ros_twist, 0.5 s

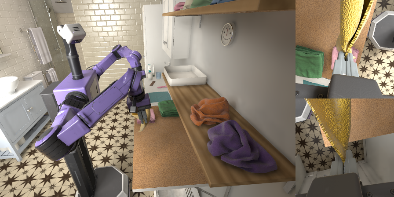R 416 -373 1233, 17 8 -98, 98 -4 17, 6. L 439 -1 1219, 15 -13 -98, -98 7 -16, 4. Base. Camera 375 -940 1647, 10 88 -47, 99 -13 -3

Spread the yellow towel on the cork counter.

right_twist: {linear: {x: -0.002, y: -0.004, z: -0.006}, angular: {x: 0.00, y: 0.00, z: -0.02}}
right_gripper: {position: 0.004}
left_twist: {linear: {x: 0.003, y: -0.003, z: 0.007}, angular: {x: 0.03, y: -0.02, z: 0.00}}
left_gripper: {position: 0.004}
cmd_vel: {linear: {x: 0.000, y: 0.000}, angular: {z: 0.000}}
